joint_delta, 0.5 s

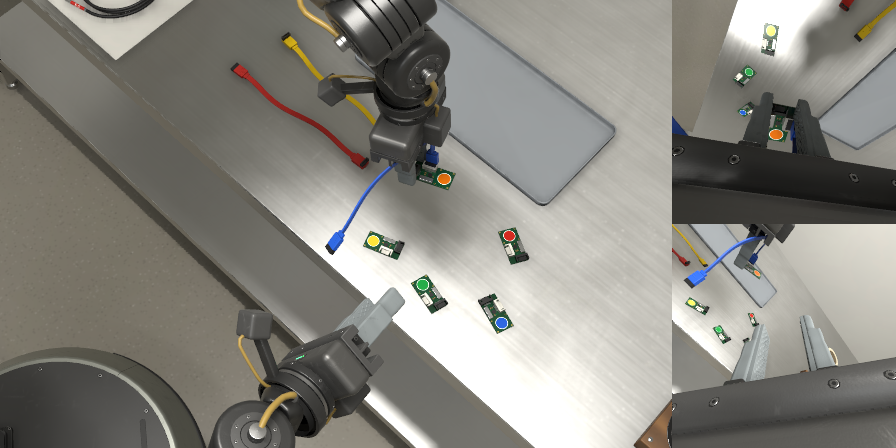R joints 73 44 -85 129 -13 -43 -156, 550 -56 1071, 68 67 -30, 51 -15 85, 34. L joints 105 16 -116 78 -63 15 121, 632 153 972, 11 -10 -99, 55 83 -2, 24. Torso joints 747. Camera 452 -386 1980, 7 43 -90, 99 -15 0

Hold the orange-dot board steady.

R500501500500501500499500 L437487544340464572702491
